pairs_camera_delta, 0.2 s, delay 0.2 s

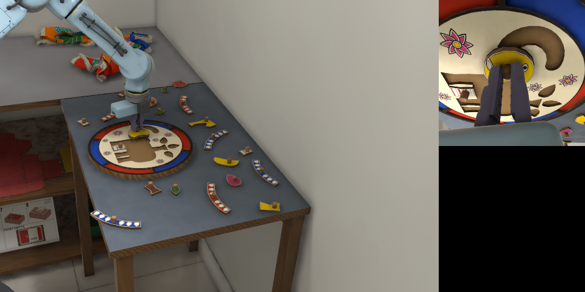R -239 -60 1555, -6 85 53, 80 -28 53, 10. Base. Camera 831, 6 -85 -53

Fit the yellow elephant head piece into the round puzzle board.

position x=+0 y=+6 z=+3 grip=-10
